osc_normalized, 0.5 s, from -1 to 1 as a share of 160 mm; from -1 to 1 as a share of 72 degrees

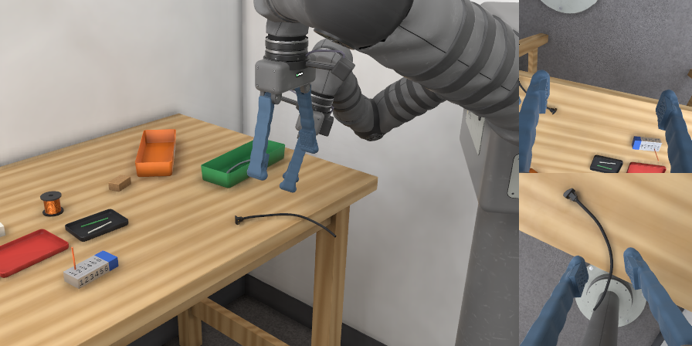R 431 -120 87, 26 8 -96, 5 -100 -7, 43. L 405 135 239, 0 0 -100, 46 89 0, 124. Camera 270 1010 601, 18 -90 -40, -98 -20 0

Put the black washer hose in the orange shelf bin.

[0.041, 0.013, -0.326, -0.043, 0.139, 0.027, 0.57, 0.000, 0.000, 0.000, 0.000, 0.000, 0.000, -1.00]
